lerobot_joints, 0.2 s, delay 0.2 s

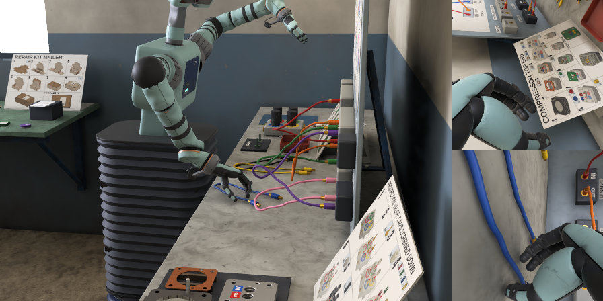R joints 71 101 -125 128 117 54 -101, 370 -429 14, 47 -43 -77, 77 62 12, 28, tips 12 19 104, 17 62 106, 3 59 105. L joints 145 119 -115 99 -78 73 83, 471 465 385, 58 21 -79, -35 94 0, 28, tips 13 -19 105, 18 -59 105, 3 -60 105. Torso joints 212. Base. Camera 688 -2131 659, -20 94 -28, 98 20 -2
{"right_j1.pos": 70.5, "right_j2.pos": 101.3, "right_j3.pos": -125.4, "right_j4.pos": 128.2, "right_j5.pos": 117.3, "right_j6.pos": 54.3, "right_j7.pos": -101.3, "right_grip.pos": 35, "right_thumb_x.pos": 12.4, "right_thumb_y.pos": 19.2, "right_thumb_z.pos": 104.2, "right_index_x.pos": 17.4, "right_index_y.pos": 61.7, "right_index_z.pos": 105.8, "right_middle_x.pos": 3.5, "right_middle_y.pos": 58.8, "right_middle_z.pos": 104.9, "left_j1.pos": 145.1, "left_j2.pos": 118.9, "left_j3.pos": -115.5, "left_j4.pos": 98.9, "left_j5.pos": -77.9, "left_j6.pos": 73.4, "left_j7.pos": 82.6, "left_grip.pos": 34, "left_thumb_x.pos": 12.6, "left_thumb_y.pos": -19.2, "left_thumb_z.pos": 104.6, "left_index_x.pos": 17.7, "left_index_y.pos": -59.2, "left_index_z.pos": 105.1, "left_middle_x.pos": 3.0, "left_middle_y.pos": -59.5, "left_middle_z.pos": 104.9, "t1.pos": 211.6, "forward.pos": 0.0, "left.pos": 0.0, "turn_left.pos": 0.0}

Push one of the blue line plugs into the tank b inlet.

{"right_j1.pos": 70.8, "right_j2.pos": 101.8, "right_j3.pos": -125.3, "right_j4.pos": 128.6, "right_j5.pos": 117.8, "right_j6.pos": 53.8, "right_j7.pos": -101.6, "right_grip.pos": 34, "right_thumb_x.pos": 12.4, "right_thumb_y.pos": 19.1, "right_thumb_z.pos": 104.5, "right_index_x.pos": 17.5, "right_index_y.pos": 58.8, "right_index_z.pos": 105.0, "right_middle_x.pos": 3.8, "right_middle_y.pos": 59.4, "right_middle_z.pos": 104.7, "left_j1.pos": 145.1, "left_j2.pos": 118.9, "left_j3.pos": -115.5, "left_j4.pos": 98.9, "left_j5.pos": -77.9, "left_j6.pos": 73.4, "left_j7.pos": 82.6, "left_grip.pos": 34, "left_thumb_x.pos": 12.7, "left_thumb_y.pos": -19.2, "left_thumb_z.pos": 104.6, "left_index_x.pos": 17.7, "left_index_y.pos": -59.7, "left_index_z.pos": 104.9, "left_middle_x.pos": 3.0, "left_middle_y.pos": -59.5, "left_middle_z.pos": 104.9, "t1.pos": 211.6, "forward.pos": 0.0, "left.pos": 0.2, "turn_left.pos": 0.0}
